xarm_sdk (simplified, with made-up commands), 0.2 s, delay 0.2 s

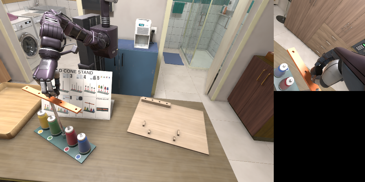R 225 -687 1175, 1 -1 -100, 28 -96 1, 20, tips 13 24 104, 20 56 105, 5 56 105, -9 35 47, -18 35 42. Base. Camera 626 -980 1516, -23 76 -61, 94 34 7
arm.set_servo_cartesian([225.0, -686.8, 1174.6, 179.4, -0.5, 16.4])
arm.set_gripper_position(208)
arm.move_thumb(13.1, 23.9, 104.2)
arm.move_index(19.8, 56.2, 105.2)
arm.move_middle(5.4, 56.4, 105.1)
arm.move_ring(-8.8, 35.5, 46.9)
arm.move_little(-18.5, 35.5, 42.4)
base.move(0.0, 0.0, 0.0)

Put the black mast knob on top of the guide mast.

arm.set_servo_cartesian([222.0, -688.8, 1173.7, 179.5, -0.5, 16.4])
arm.set_gripper_position(50)
arm.move_thumb(13.6, 37.5, 100.6)
arm.move_index(18.9, 49.9, 103.5)
arm.move_middle(5.2, 49.3, 102.4)
arm.move_ring(-9.0, 35.7, 46.9)
arm.move_little(-18.1, 35.5, 42.2)
base.move(1.7, -1.1, 0.0)
